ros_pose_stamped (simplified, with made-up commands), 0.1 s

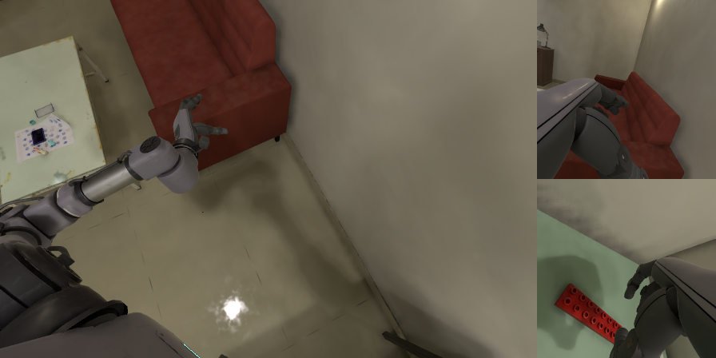R 78 -869 53, -37 -20 -91, 31 -95 8, 25, tips 15 19 108, 23 74 110, 5 43 74, -11 40 66, -27 38 60. L 462 400 247, 83 -5 -56, -23 -94 -25, 96, tips 15 12 123, 26 -106 124, 5 -106 125, -16 -106 122, -40 -102 103. Base. Camera 206 31 832, 30 20 -93, 56 -83 0
right_pose: {position: {x: 0.0783, y: -0.8692, z: 0.0528}, orientation: {x: 0.966, y: 0.144, z: -0.203, w: 0.071}}
right_gripper: {position: 0.0245}
right_thumb: {thumb_x: 0.0153, thumb_y: 0.0191, thumb_z: 0.1082}
right_index: {index_x: 0.0234, index_y: 0.0738, index_z: 0.1098}
right_middle: {middle_x: 0.0050, middle_y: 0.0435, middle_z: 0.0743}
right_ring: {ring_x: -0.0113, ring_y: 0.0398, ring_z: 0.0665}
right_little: {little_x: -0.0270, little_y: 0.0377, little_z: 0.0600}
left_pose: {position: {x: 0.4623, y: 0.4004, z: 0.2466}, orientation: {x: -0.868, y: 0.164, z: -0.465, w: 0.057}}
left_gripper: {position: 0.0960}
left_thumb: {thumb_x: 0.0151, thumb_y: 0.0120, thumb_z: 0.1231}
left_index: {index_x: 0.0259, index_y: -0.1056, index_z: 0.1244}
left_middle: {middle_x: 0.0050, middle_y: -0.1064, middle_z: 0.1253}
left_ring: {ring_x: -0.0161, ring_y: -0.1064, ring_z: 0.1217}
left_little: {little_x: -0.0398, little_y: -0.1021, little_z: 0.1031}
base: {forward: 0.0000, left: 0.0000, turn_left: 0.000}

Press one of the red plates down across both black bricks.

right_pose: {position: {x: 0.0787, y: -0.8710, z: 0.0268}, orientation: {x: 0.966, y: 0.138, z: -0.205, w: 0.074}}
right_gripper: {position: 0.0247}
right_thumb: {thumb_x: 0.0154, thumb_y: 0.0193, thumb_z: 0.1080}
right_index: {index_x: 0.0235, index_y: 0.0740, index_z: 0.1095}
right_middle: {middle_x: 0.0050, middle_y: 0.0434, middle_z: 0.0736}
right_ring: {ring_x: -0.0113, ring_y: 0.0398, ring_z: 0.0668}
right_little: {little_x: -0.0273, little_y: 0.0374, little_z: 0.0596}
left_pose: {position: {x: 0.4625, y: 0.4006, z: 0.2467}, orientation: {x: -0.868, y: 0.164, z: -0.465, w: 0.057}}
left_thumb: {thumb_x: 0.0150, thumb_y: 0.0119, thumb_z: 0.1231}
left_index: {index_x: 0.0259, index_y: -0.1054, index_z: 0.1244}
left_middle: {middle_x: 0.0050, middle_y: -0.1062, middle_z: 0.1253}
left_little: {little_x: -0.0397, little_y: -0.1020, little_z: 0.1032}
base: {forward: -0.0001, left: 0.0000, turn_left: 0.000}
